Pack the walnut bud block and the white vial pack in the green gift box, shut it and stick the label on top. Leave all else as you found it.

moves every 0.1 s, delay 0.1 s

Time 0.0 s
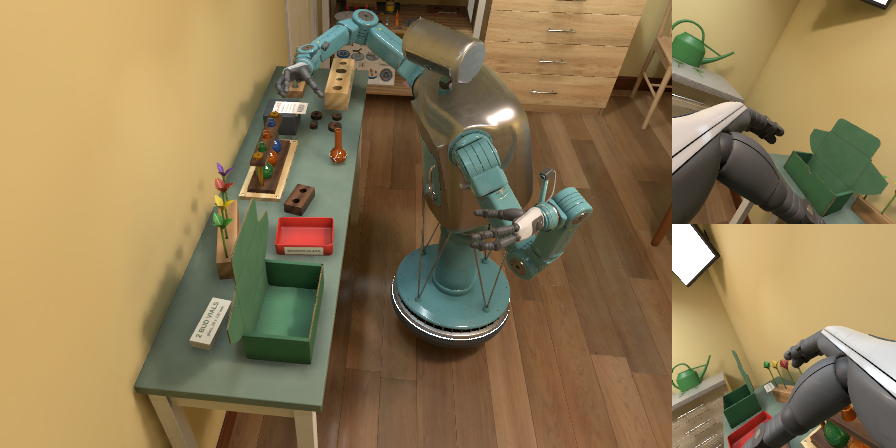C542 R472680589538527411416469455096t515488623i521606624m504606625e518675699 L575689457405522522526518595096t515512623i521394624m504394625e628753495

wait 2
R500501500 L500498500
Re500499500 L500497500e504496502
L501495500e506494504
R500500500 L501494501e506493504
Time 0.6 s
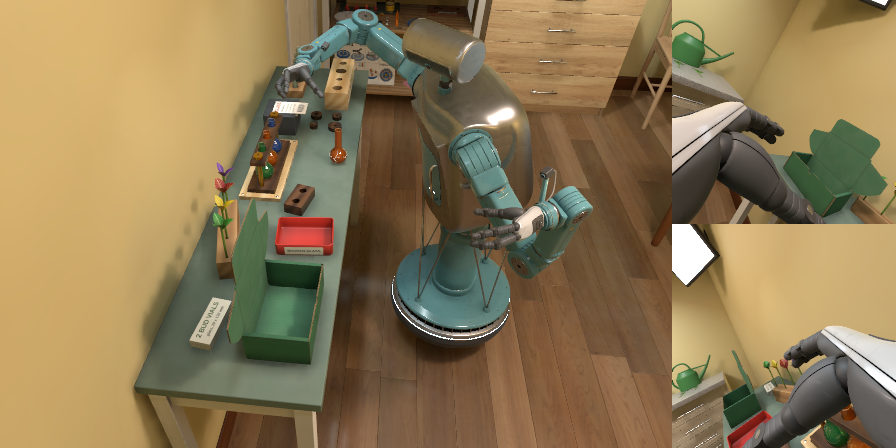C542 R472680589538527411416469455096t515488623i521606624m504606625e518675699 L575688457405522522526518595096t515512623i521394624m504394625e629752495

Re500497499 L500493500e506492503
Re500496499 L500491500e506490502
Re500496499 L501489500e505489502
Re500495499 L500488500e505488502
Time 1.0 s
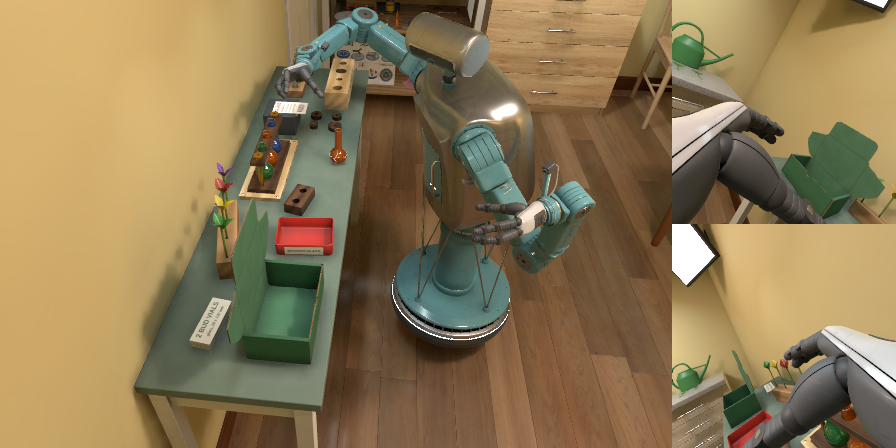C542 R472681589538527412416469455096t515488623i521606624m504606625e518673699 L575685457405522522526518595096t515512623i521394624m504394625e631748496

Re500494499 L500487500e506487502
Re501494498 L500485500e506485501
R500501500e501493498 L500484500e506484501
Re501493498 L500483500e506483501
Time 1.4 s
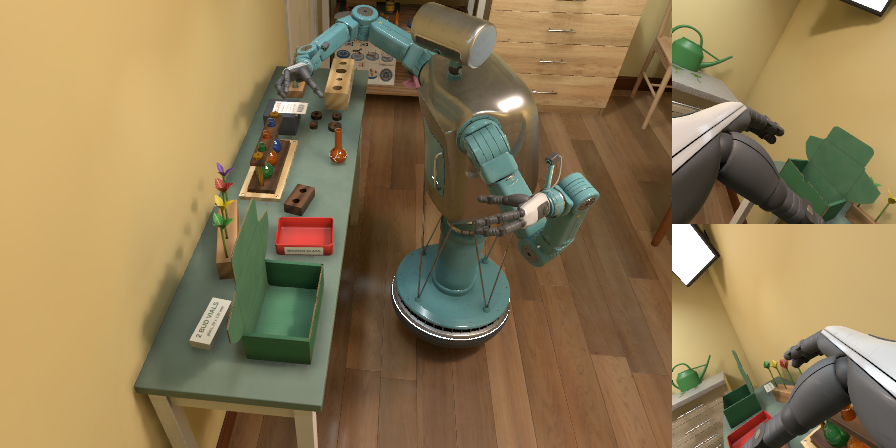C542 R472680589538527411416469455096t515488623i521606624m504606625e518671698 L575679457405522522526518595096t515512623i521394624m504394625e634742497

Re501493497 L500482500e507483501
Re501492497 L500481500e506482500
Re501491497 L500481500e506481500
Re501490496 L500479500500500501500e506480500
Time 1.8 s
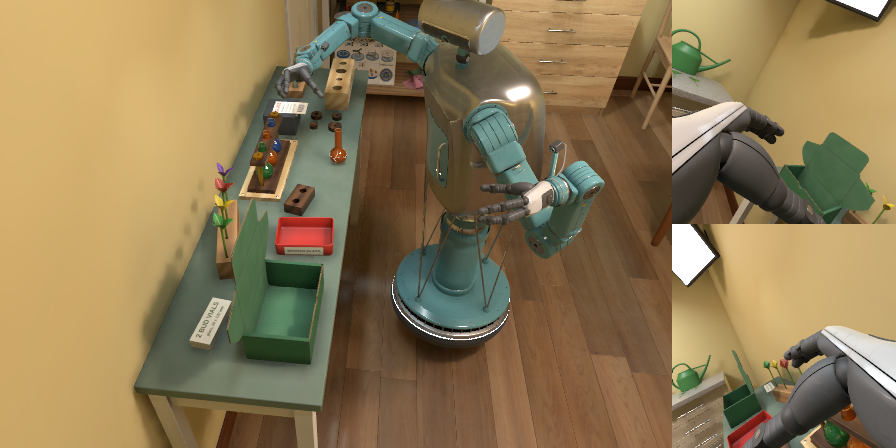C542 R472681589538527411416469455096t515488623i521606624m504606625e519667697 L575671457405522522526518595096t515512623i521394624m504394625e637734497

Re501491496 L500478500e507479500
Re501491496 L500478500e507478499
Re502491496 L500478500e506478497
Re502491496 L500477500e506477496
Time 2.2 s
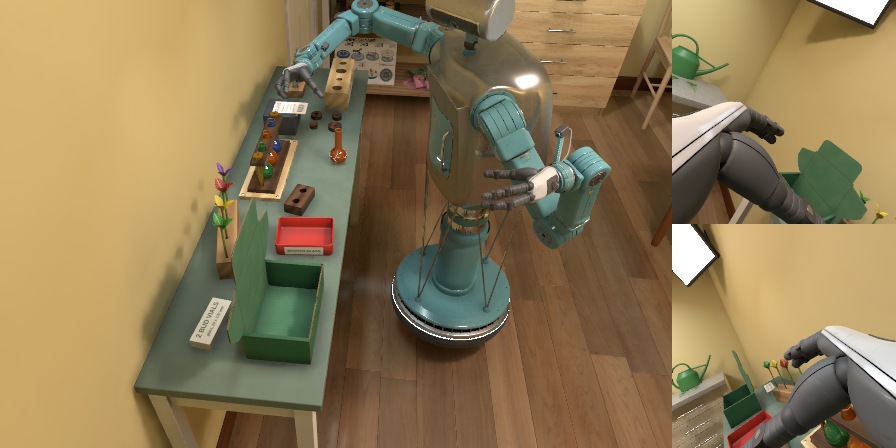C542 R472681589538527412416469455096t515488623i521606624m504606625e520663695 L575661457405521522526518595096t515512623i521394624m504394625e639725496

Re502491495 L500477500e506477496
Re502491495 L500478500e505478497
Re502491495 L500481500e504480499
Re502491495 L500482500e504481500
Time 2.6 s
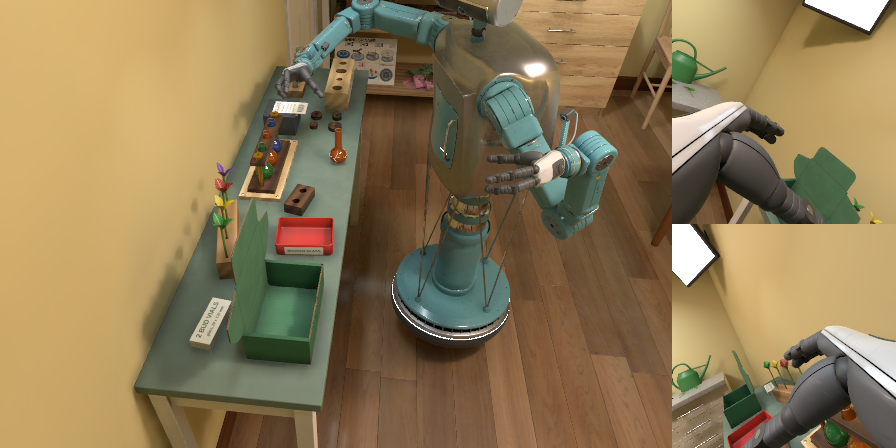C542 R472681589538527411416469455096t515488623i521606624m504606625e520660693 L575652457405521522526518595096t515512623i521394624m504394625e642715495

Re502491494 L500481500e503481499
Re502491494 L500480500e503479498
Re502491494 L500479500e504479498
Re502491494 L500480500e504479499
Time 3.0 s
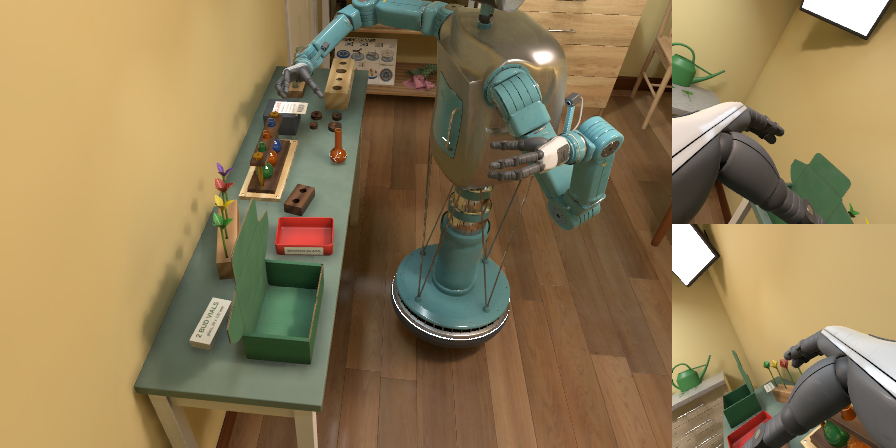C542 R472681589538527411416469455096t515488623i521606624m504606625e521656691 L575643457405521522525518595096t515512623i521394624m504394625e643707494

Re502491493 L500481500e503480499
Re502491493 L500481500e503480499
R500500500e502491493 L500480500e503480499
Re502491492 L500480500e503479499
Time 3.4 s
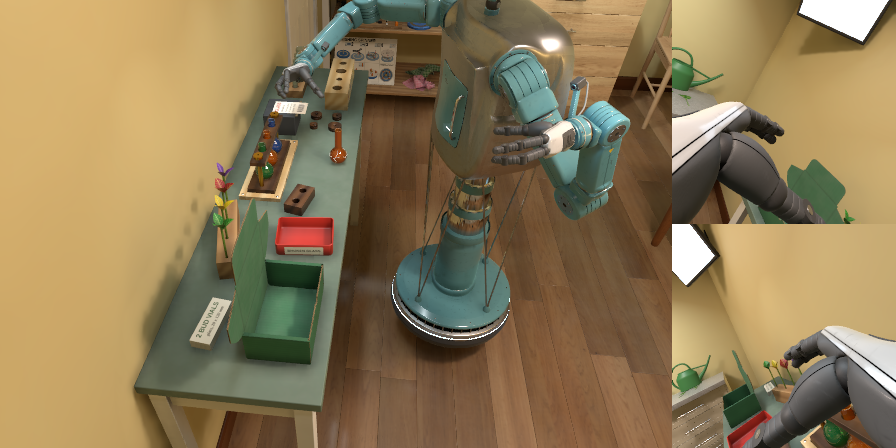C542 R472681589538527411416469455096t515488623i521606624m504606625e522652688 L575635457405521522525518595096t515512623i521394624m504394625e645698494

Re502491492 L500480500e503479499
Re502491492 L500481500e502480499
R500500500e502491492 L500482500e502481499
Re502492492 L499482500e502481500
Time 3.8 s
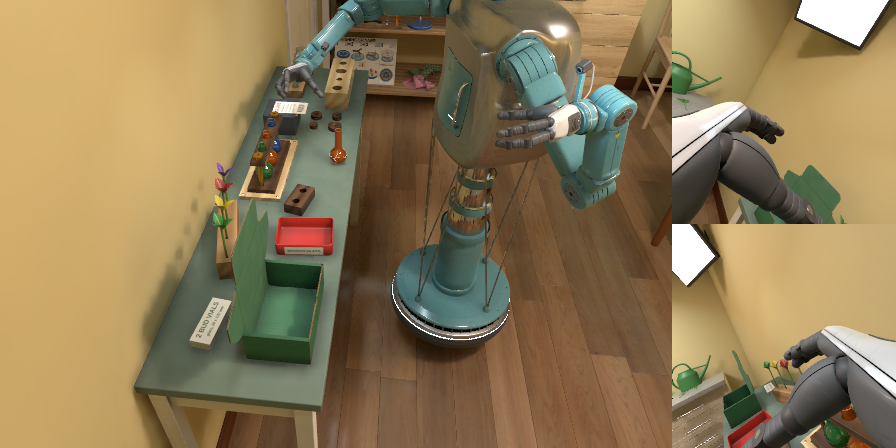C542 R472681589538527411416469455096t515488623i521606624m504606625e522648685 L575627457405521522525518595096t515512623i521394624m504394625e646689493

Re502492491 L499483500e502482501
Re502492490 L500485500e501483503
Re502493491 L500487500500500499500e501485503
Re502494493 L500488500e501486500
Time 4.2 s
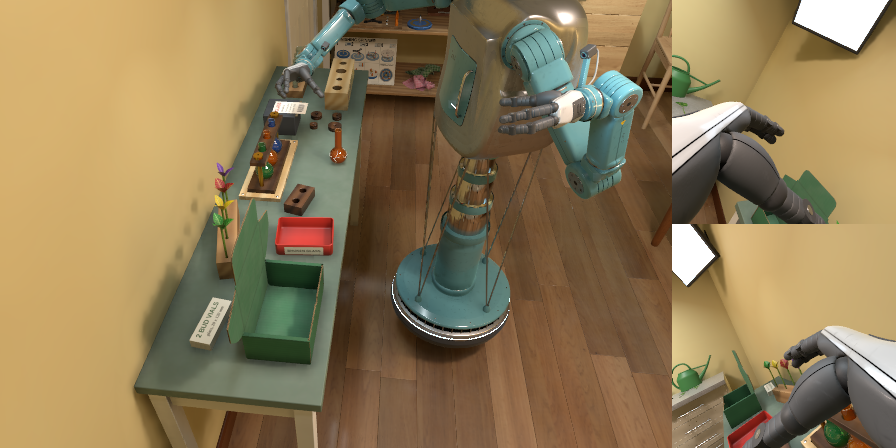C542 R472680590538527411416469455096t515488623i521606624m504606625e523645681 L575619457405521521525518595096t515512623i521394624m504394625e647681494

Re501495494 L500489500e501489499
R500500500e501496495 L500490500e501490499
Re501496496 L500491500e501491500
R500499500 L500492500e501493500
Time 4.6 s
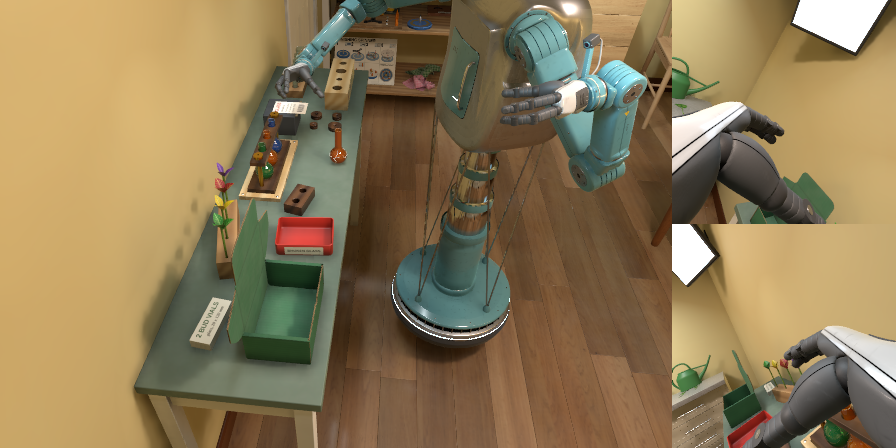C542 R472681589538527411416469455096t515488623i521606624m504606625e524643678 L575616457405522522526518595096t515512623i521394624m504394625e647676494

R500499500 L500494500e500495499
L500496500e500496499
Le501498500
L500499500
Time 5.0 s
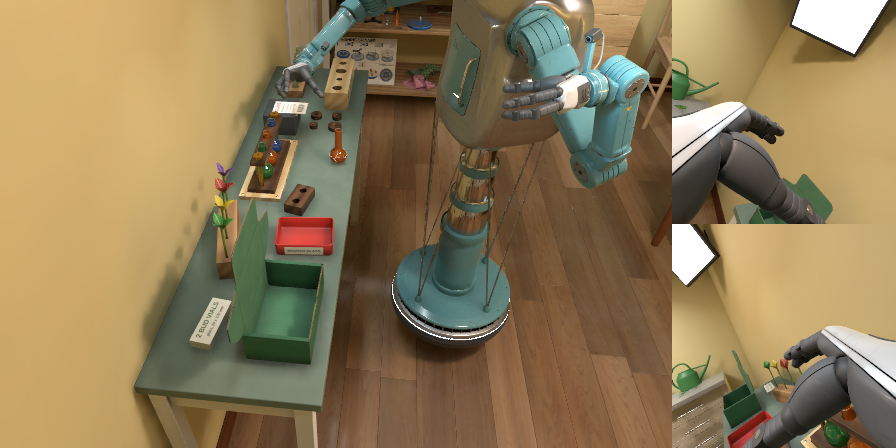C542 R472681589538527411416469455096t515488623i521606624m504606625e524642676 L575613457405522522526518595096t515512623i521394624m504394625e647674494

hold
hold
R503501511502505499500
R507504522504511497500
R510505530506515496500
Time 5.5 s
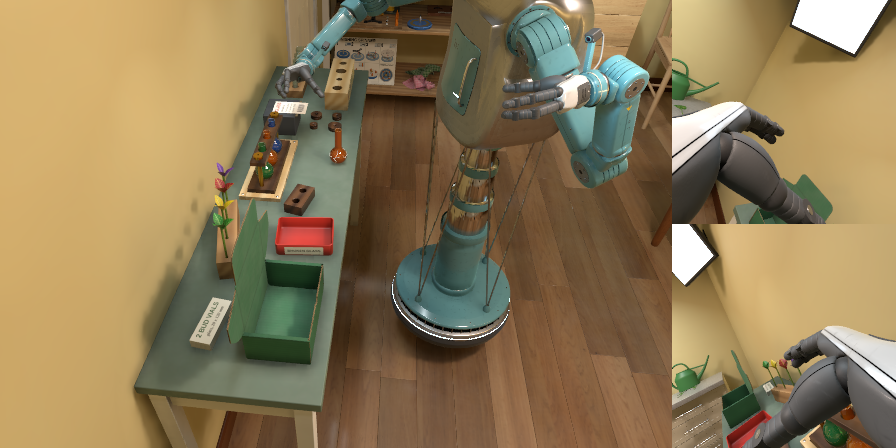C542 R472681590537527411416469455096t515488623i521606624m504606625e525641679 L575613457405522522526518595096t515512623i521394624m504394625e648674494

R512505533507516496500
R513505534507517496500
R513505534507517495500
R512503532506515495500
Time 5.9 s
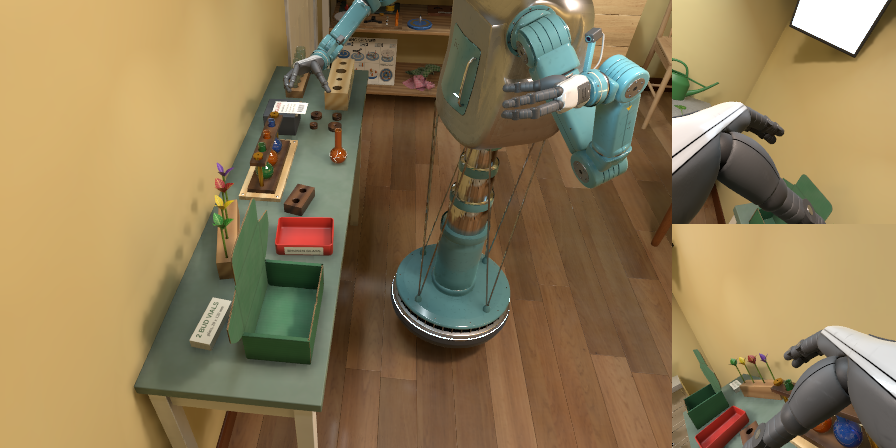C542 R476683603518534408406478473096t515488623i521606624m504606625e536640698 L575613457405522522526518595096t515512623i521394624m504394625e648674494

R511502529506514495500
R510502524505512495500
R509501521504510496500
R507500519504509497500
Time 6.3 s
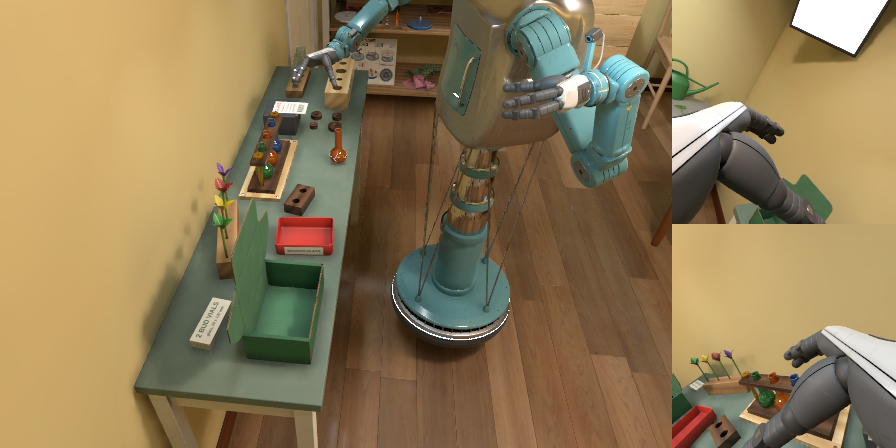C542 R480685617499543410401488495096t515488623i521606624m504606625e552646710 L575613457405522522526518595096t515512623i521394624m504394625e648674494

R506500520504508497500
R507500524504510496500
R509499530506514494500
R510499532506515493500
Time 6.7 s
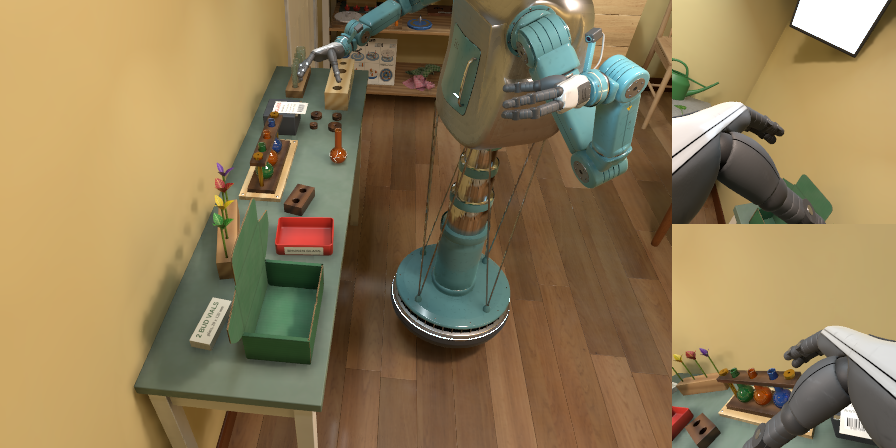C542 R483685625492548413400492505096t515488623i521606624m504606625e566654713 L575613457405522522526518595096t515512623i521394624m504394625e648674494

R508499529505513494500
R505499519504509497500
R502500508502504499500
R500500501
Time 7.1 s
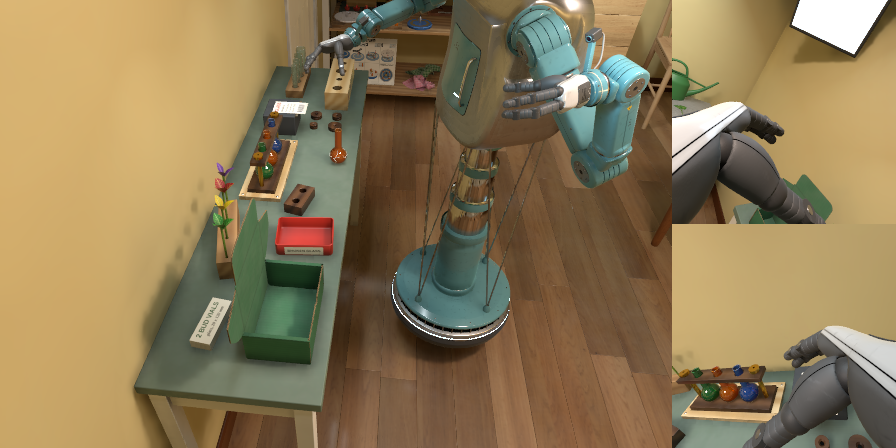C542 R486686638479557421403500525096t515488623i521606624m504606625e576654716 L575613457405522522526518595096t515512623i521394624m504394625e648674494

hold
hold
B500501499
B499505497
B499510494
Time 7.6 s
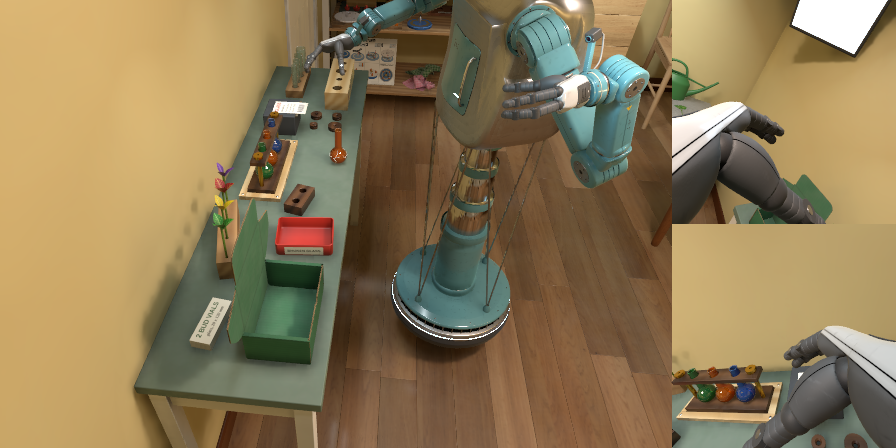C542 R486686638478557421403500526096t515488623i521606624m504606625e577655716 L575613457405522522526518595096t515512623i521394624m504394625e648674494

B499515491
B498520488
B497525486
B497529483
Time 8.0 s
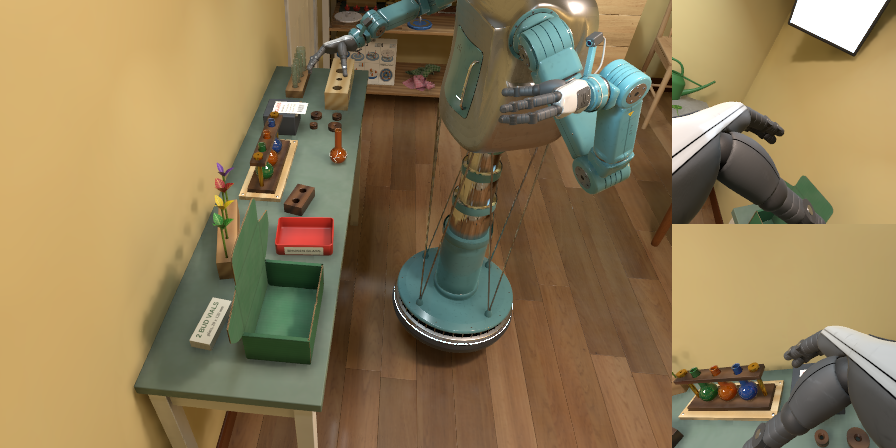C542 R489686636476557422404500529096t515488623i521606624m504606625e582655711 L573613452406522524528518594096t515512623i521394624m504394625e647674486

B497534480
B497538478
B496542475
B496546473
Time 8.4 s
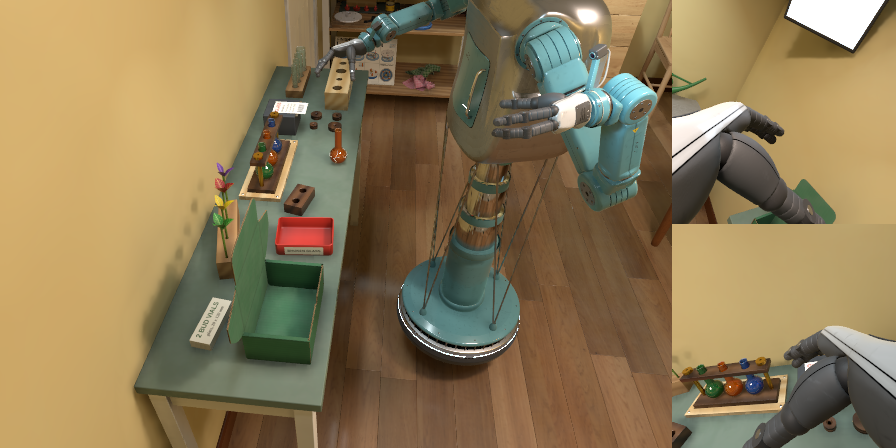C542 R496686628472557423406500534096t515488623i521606624m504606625e592655698 L568613440407522530534518592096t515512623i521394624m504394625e644674470

B496550471
B495553469
B495556466
B495559465
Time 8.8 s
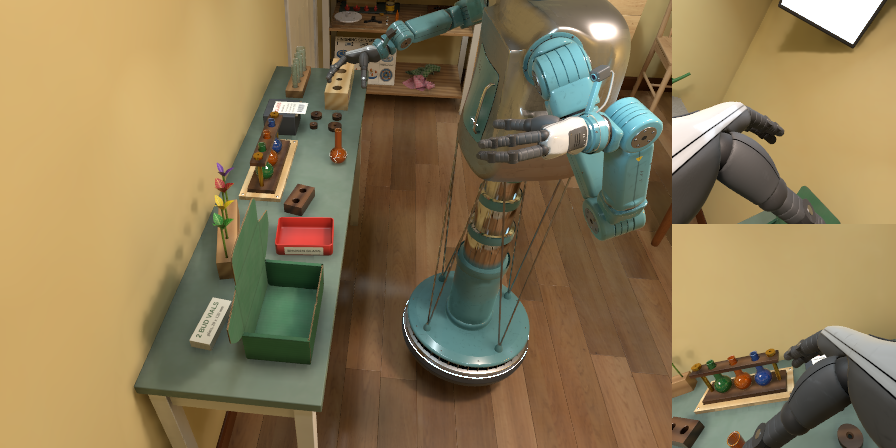C542 R505686617465557426410500543096t515488623i521606624m504606625e607655678 L560613423410522538542518589096t515512623i521394624m504394625e638674446

B495562463
B495564462
B495566461
B495568460
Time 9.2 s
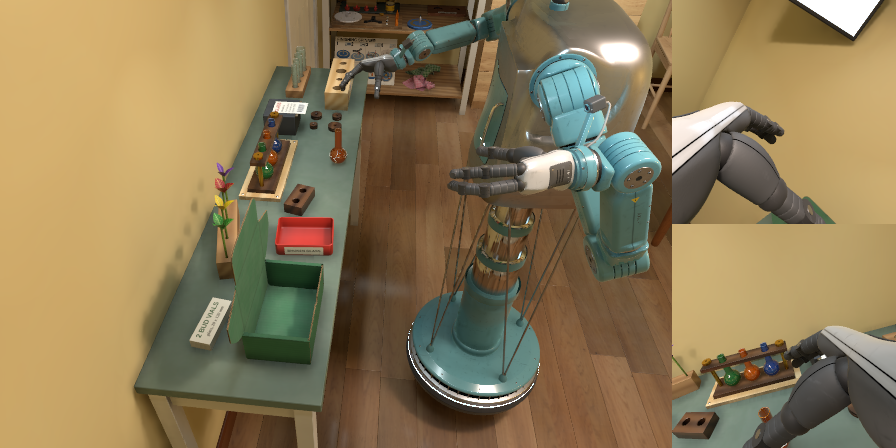C542 R514686604457557430414500552096t515488623i521606624m504606625e624655650 L549613405415522547551518584096t515512623i521394624m504394625e627674417

B495570459
B495571458
B495571458
B495572458
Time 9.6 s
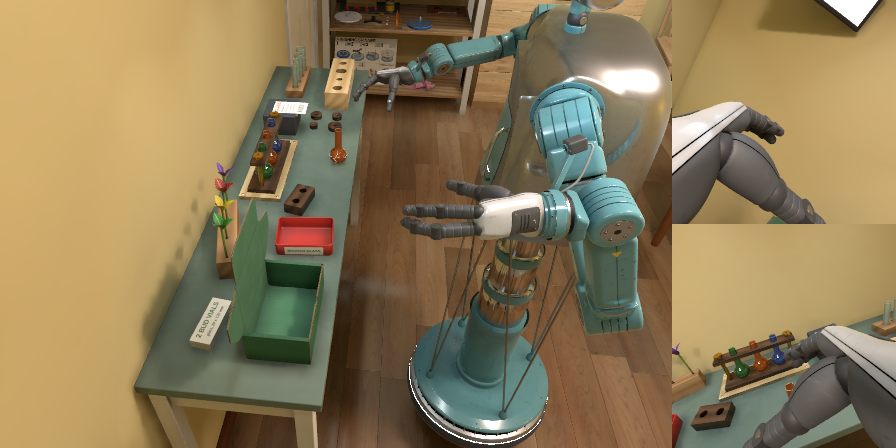C542 R524686584448557437423500564096t515488623i521606624m504606625e638655618 L530613382422522559563518576096t515512623i521394624m504394625e611673385

B495572457
B495572457
B495571458
B495570459
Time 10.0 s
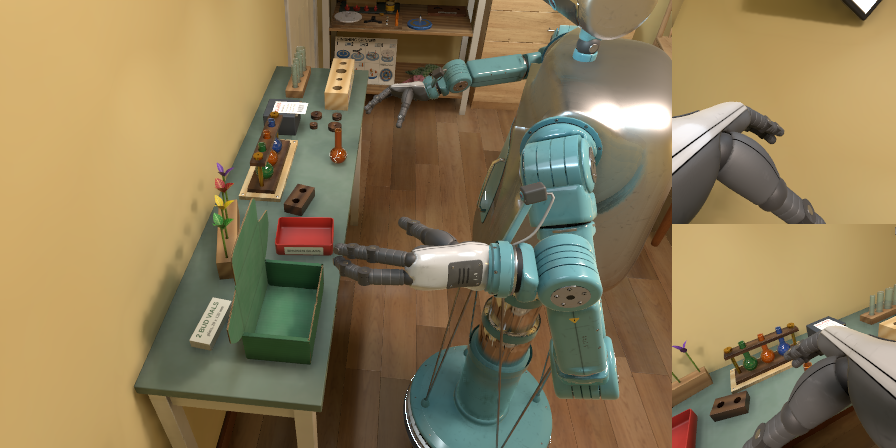C542 R530685564440557444432500573096t515488623i521606624m504606625e648655582 L509613363431522569572518567096t515512623i521394624m504394625e590673356

B494568459
B494567460
R500500500 B495565462
B495563463
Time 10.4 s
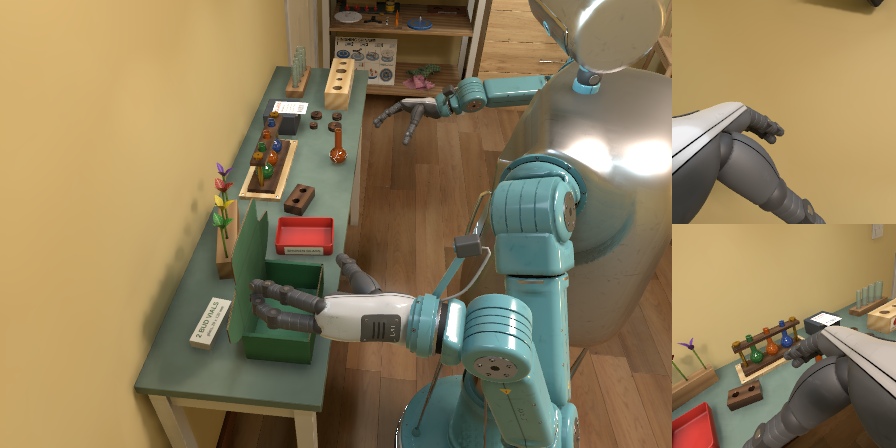C542 R534686546434557452441500581096t515488623i521606624m504606625e653655547 L490613349439522576579518558096t515512623i521394624m504394625e567673330

L499500501 B495561464
B496558466
B496555468
B496551469
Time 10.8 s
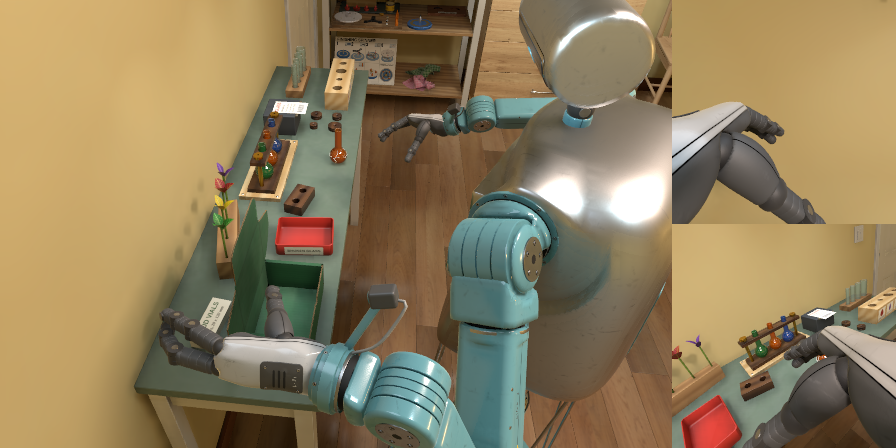C542 R535685526428557461452500587096t515488623i521606624m504606625e654655516 L466613336449522583586518548096t515512623i521394624m504394625e543673309

B496547471
B496544474
B496540477
B496536479
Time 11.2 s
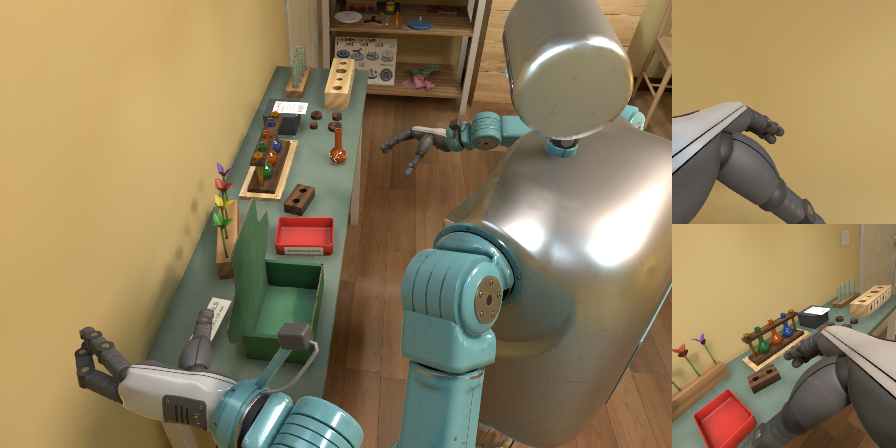C542 R534685512425557467460500592096t515488623i521606624m504606625e652655491 L449613329457522588590518540096t515512623i521394624m504394625e523673296

B497531481
B498527484
B498522487
B498517490
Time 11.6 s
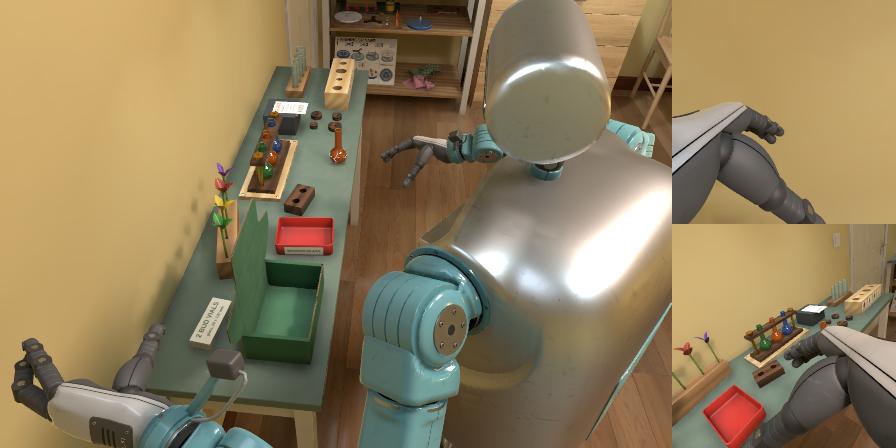C542 R533685503423557471465500594096t515488623i521606624m504606625e649655474 L438613325462522590592518535096t515512623i521394624m504394625e509673287

B498512493
B499508496
hold
hold
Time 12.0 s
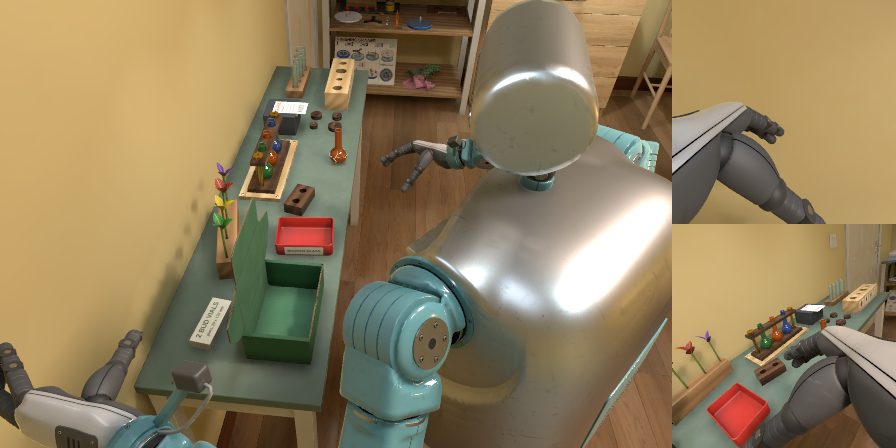C542 R533685499422557474467500595096t515488623i521606624m504606625e648655468 L432613323465522591593518532096t515512623i521394624m504394625e503673284

hold
hold
hold
hold
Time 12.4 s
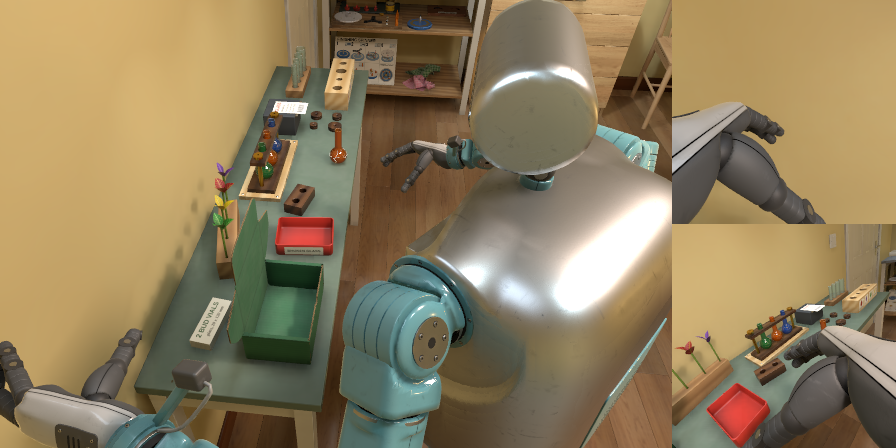C542 R533686499422557473467500595096t515488623i521606624m504606625e648655468 L432613324465522591593518532096t515512623i521394624m504394625e503674284

hold
hold
L496509506499503500500t500495501i500505501m500506500
L491519513497506499500t500489501i500511501m500511500
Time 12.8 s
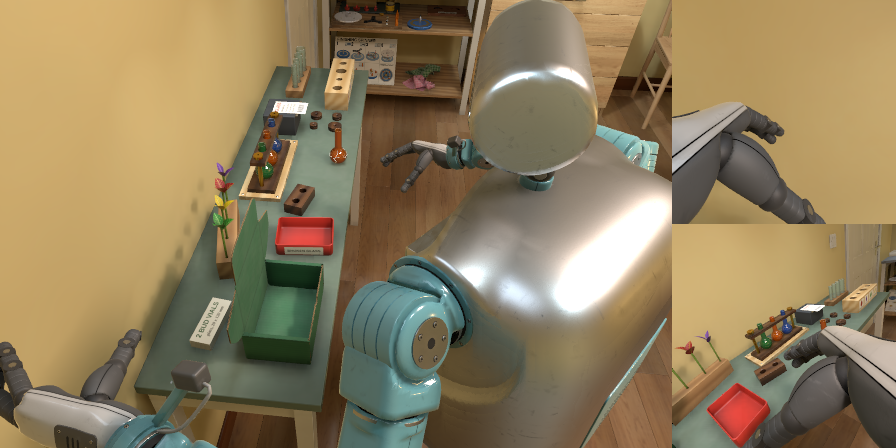C542 R533686499422557474467500595096t515488623i521606624m504606625e648655468 L432613324465522591593518532096t515512623i521395624m504394625e503674284

L487529521495510498500t500489501i500512501m500512500
L485536526494512498500t500491500i500508500m500506500
L485540530494512498500t500489501i500506501m500503500
L487540532494511498500t500499500i500501500m500502500
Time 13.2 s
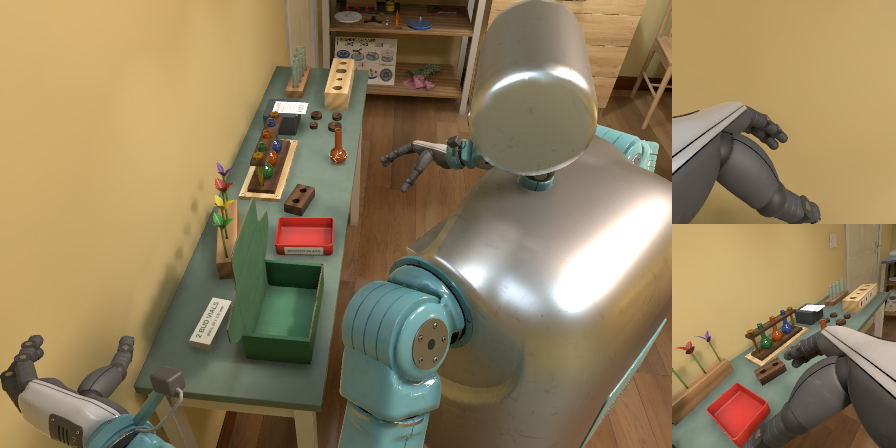C542 R533686499422557474467500595096t515488623i521606624m504606625e648655468 L427625332478528593597517518079t515500624i521407626m504405625e504676287

L490540533493511498500t500494500i500503500
L492540533493510499500t501479499i500513500m500508500
L493539534494509499500t500500499i500501500m500503500
L494539535494509499500t500505500m500502500
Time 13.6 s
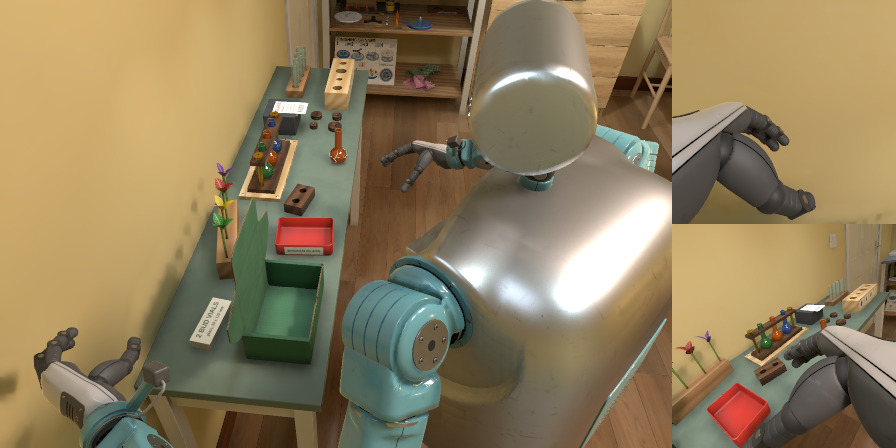C542 R533686499422557474467500595096t515488623i521606624m504606625e648655468 L423642346494538592599516500065t515491625i521413626m504409625e503679290

L496539535494509499500i500494499
L498538536494508499500
L499538536494507499500
L499538536494507499500
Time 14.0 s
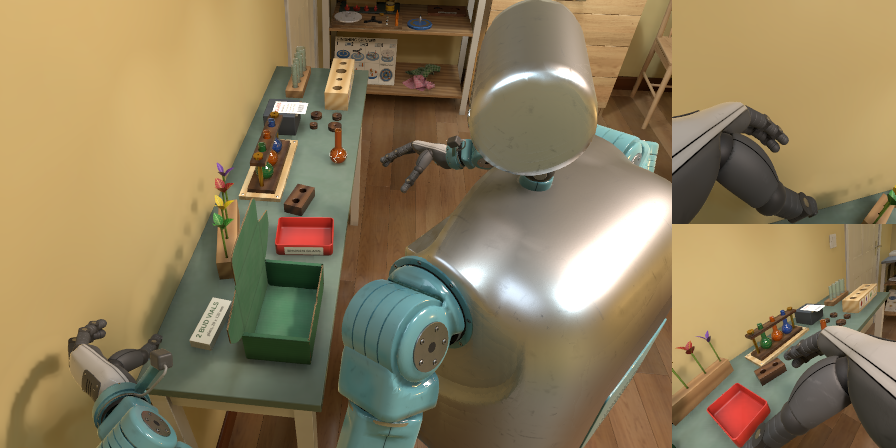C542 R533686499422557474467500595096t515488623i521606624m504606625e648655468 L422659361506545589598514486069t515495625i521411625m504411625e500681294

L500538537495507499500
L501538537495507499500
L502538537494507500500
L502538537494507500500
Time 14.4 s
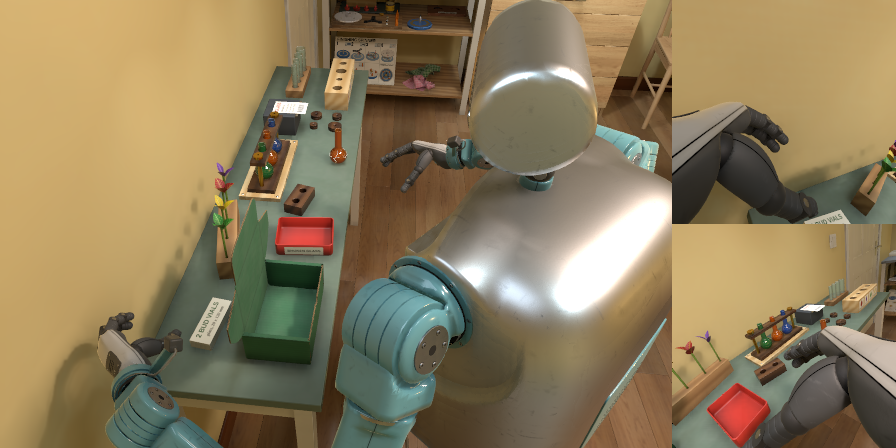C542 R533686499422557474467500595096t515488623i521606624m504606625e648655468 L422678379518553583596510473070t515495625i521411625m504411625e497683299

L502538537494507500500
L502538537495506500500e490507525
L501537537495506500500e490507527
L501537538494506500500e488505528
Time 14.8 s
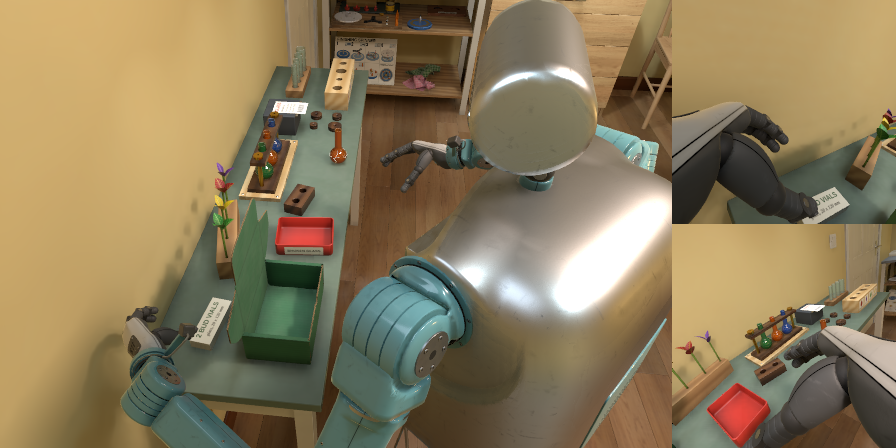C542 R533686499422557474467500595096t515488623i521606624m504606625e648655468 L423695395526559576592507463070t515495625i521411625m504411625e492685308

L501537538494506500500e487503529
L500537538494506500500e487502531
L499537538494506500500
L499535536494505500500
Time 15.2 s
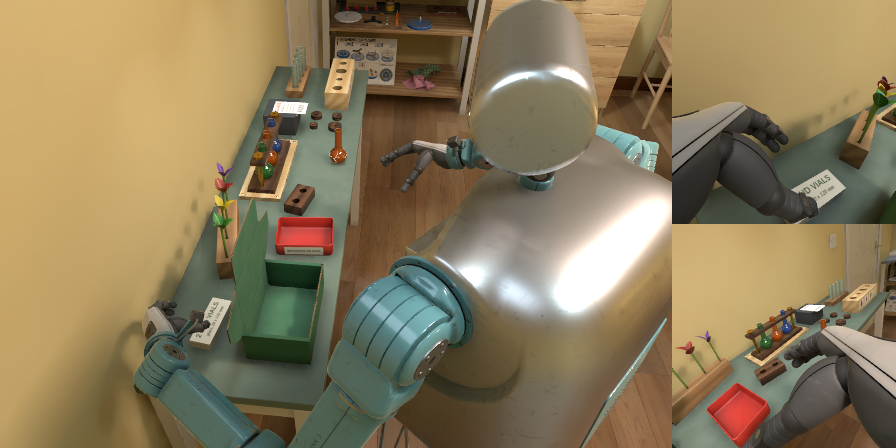C542 R533686499422557474468500595096t515488623i521606624m504606625e648655468 L424711411533565568588503453070t515495625i521411625m504411625e487687321

L499528529495504500500
L499519520497503500500
L499509510
L500503503499500500500
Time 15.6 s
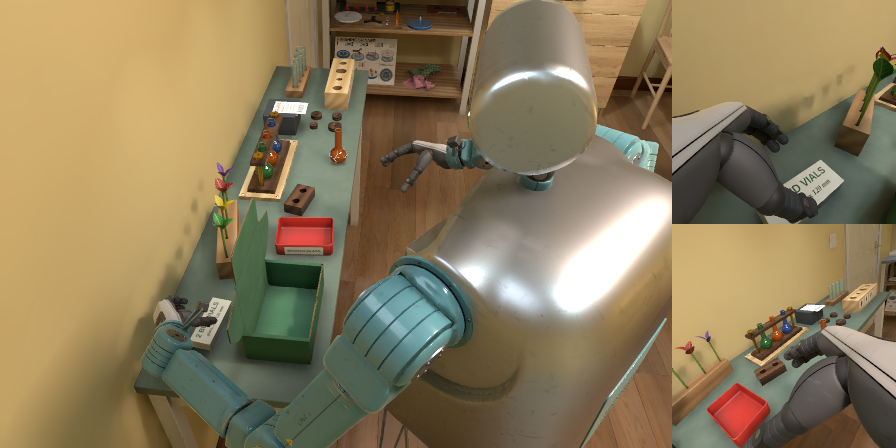C542 R533686499422557474468500595096t515488623i521606624m504606625e648655468 L423722421537569562586500448070t515495625i521411625m504411625e481686333

hold
hold
L502510504
L504521508
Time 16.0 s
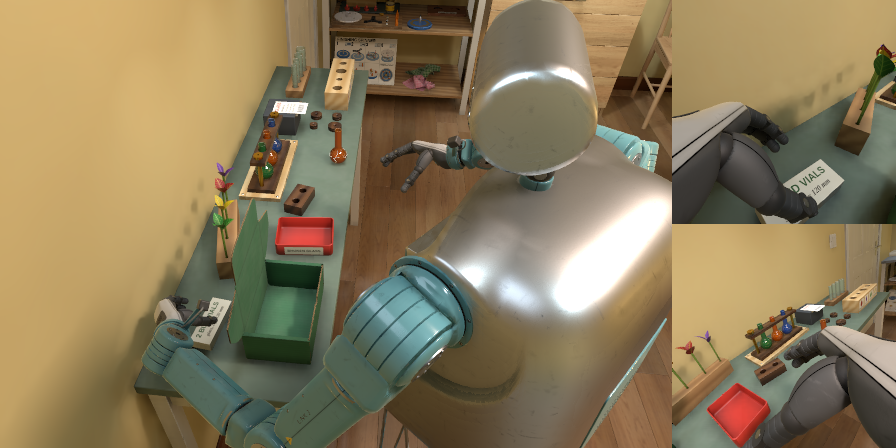C542 R533686499422557474467500595096t515488623i521606624m504606625e648655468 L423723422537569561586500448070t515495625i521411625m504411625e481686334

L506526511
L506526510t500499499i500504500m500503500
L506523509t500497499i500506500m500505500
L505519508t500496500i500506500m500505500
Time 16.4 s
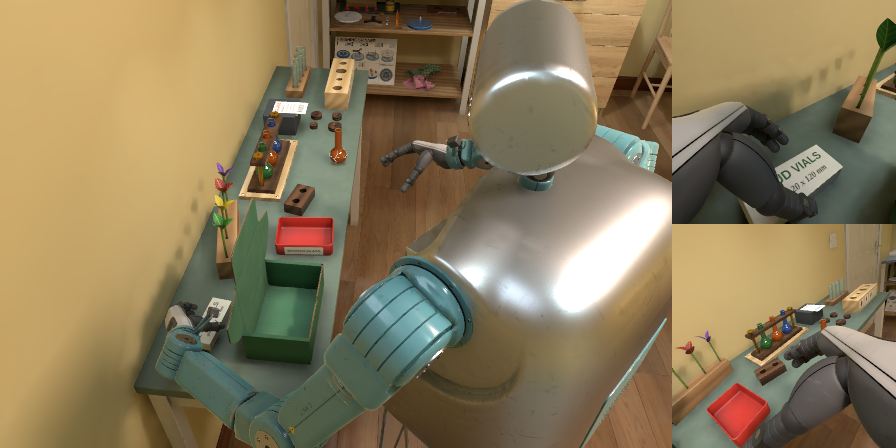C542 R533686499422557474467500595096t515488623i521606624m504606625e648655468 L426734427538569562585500448067t515495624i521413625m504412625e482686339

L503511505t500494500i500506500m500505500
L500504502t500494500i500505500m500505500
Li500505500m500505500
Lt500496500i500505500m500505500
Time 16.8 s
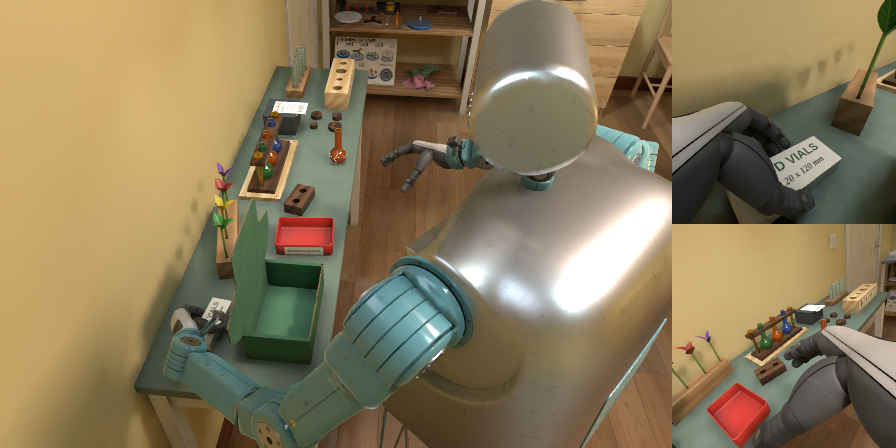C542 R533686499422557474467500595096t515488623i521606624m504606625e648655468 L426737429537569562586500448055t516489624i521420625m504418625e483686342

Lt500495500i500505500m500505500
Lt499500500i500500501m500505500
Li500499500m499505500
Lt500501500m499505500
